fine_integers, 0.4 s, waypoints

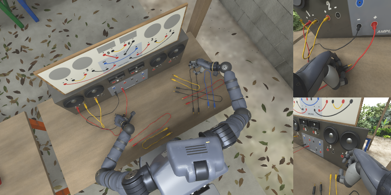R 509 -405 204, 14 57 -81, 93 21 31, 11, tips 17 29 106, 18 65 108, 6 43 74, -10 40 66, -22 40 59. L 478 162 -1, 20 -25 -95, -78 -63 0, 11, tips 17 -29 106, 18 -66 107, 6 -44 74, -10 -40 66, -22 -39 59. Base. Camera 171 118 1355, 25 -13 -96, -47 -88 0
50856,-40500,20417,-16388,-22478,-8405,1055,1736,2887,10616,1751,6547,10794,621,4335,7397,-1010,4024,6623,-2155,3954,5932,47797,16179,-105,26753,-12837,4436,1106,1729,-2865,10616,1754,-6565,10743,645,-4376,7385,-984,-3999,6581,-2151,-3944,5935,0,0,0

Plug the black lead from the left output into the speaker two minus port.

50846,-40501,20418,-16387,-22477,-8407,1092,1712,2854,10685,1676,6558,10795,642,4347,7439,-1015,4030,6599,-2113,3947,5973,47804,16196,-105,26756,-12835,4440,249,1734,-3363,10621,1780,-5741,10762,644,-4406,7368,-987,-3991,6580,-2133,-3945,5938,17,0,-4
